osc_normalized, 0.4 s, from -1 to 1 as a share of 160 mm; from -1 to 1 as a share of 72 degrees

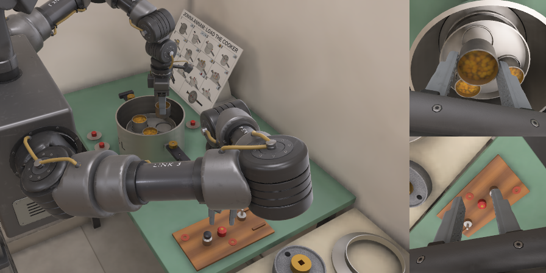R 401 -300 197, 0 0 -100, -85 53 0, 35. L 510 224 167, -1 -1 -100, -48 -88 1, 50. Base. Camera -13 -851 988, 42 66 -62, 85 -52 3

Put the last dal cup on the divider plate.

[0.000, 0.000, 0.000, 0.000, 0.000, 0.000, 0.36, -0.001, 0.000, -0.044, 0.000, 0.000, 0.000, 0.21, 0.000, 0.000, 0.000]
